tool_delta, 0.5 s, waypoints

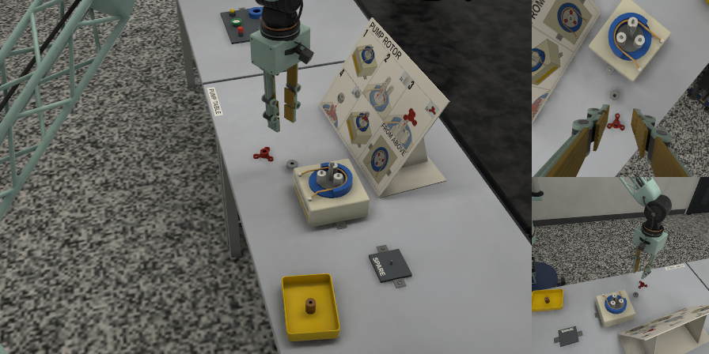R 11 966 1269, 0 100 -1, -73 0 -68, 44. Camera 1140, -2 68 73, 100 3 0

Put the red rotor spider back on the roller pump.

R428499583500499500500
